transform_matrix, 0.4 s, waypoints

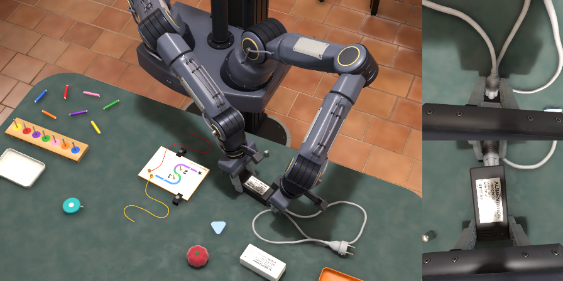R 411 321 17, 4 25 -97, 98 -18 0, 50. L 439 437 20, -5 -28 -96, 98 -18 0, 23. Camera 1314 788 1575, -50 -32 -80, -49 87 -4
right matrix: 0.175 0.984 0.043 0.411 0.951 -0.180 0.252 0.321 0.256 -0.003 -0.967 0.017; gripper: 0.050
left matrix: 0.170 0.984 -0.052 0.439 0.944 -0.178 -0.277 0.437 -0.282 -0.002 -0.960 0.020; gripper: 0.023

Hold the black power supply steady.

right matrix: 0.176 0.983 0.043 0.412 0.951 -0.181 0.252 0.321 0.256 -0.004 -0.967 0.017; gripper: 0.040
left matrix: 0.172 0.984 -0.053 0.439 0.943 -0.181 -0.278 0.434 -0.283 -0.002 -0.959 0.020; gripper: 0.000
